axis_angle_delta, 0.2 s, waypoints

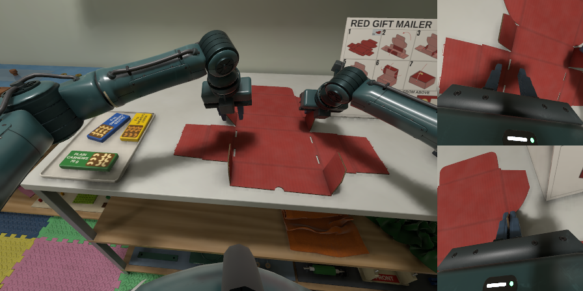R 677 -236 41, 68 -2 -74, -4 -100 0, 2. L 570 9 81, 41 -15 -90, -3 -99 15, 36. Base. Head 5 43. Camera 112 7 393, 73 6 -68, 9 -100 0

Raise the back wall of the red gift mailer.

right position: 0.0 0.0 0.0; rotation: 0.54 0.84 0.06 0.2; gripper: 0.0
left position: 3.0 2.3 0.7; rotation: -0.70 -0.70 0.13 7.9; gripper: 3.6
base: 0.0 0.0 0.0
